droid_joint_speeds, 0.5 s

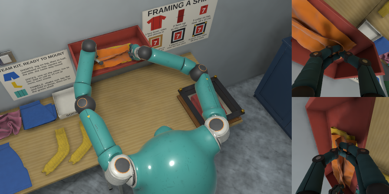R joints 93 39 -56 81 48 -79 -123, 681 -82 397, 77 2 -64, -64 -1 -77, 0, tips 0 -2 144, 12 5 146, -12 3 146. L joints 104 34 -60 41 -106 85 149, 703 160 386, 43 -1 -90, -47 85 -24, 0, tips 0 5 143, 12 -7 146, -12 -6 145. Torso joints 486. Base. Camera -374 307 1491, 53 -25 -81, -41 -91 1

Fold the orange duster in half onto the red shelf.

[-0.08, 0.04, -0.02, 0.14, -0.03, -0.01, 0.07, 1.00, 0.000, 0.000, 0.000, 0.000, 0.000, 0.000, 0.000, 0.000, 0.000, -0.11, 0.10, 0.00, 0.24, -0.01, -0.02, 0.11, 1.00, 0.000, 0.000, 0.000, 0.000, 0.000, 0.000, 0.000, 0.000, 0.000, 0.000, 0.000, 0.000, 0.000]
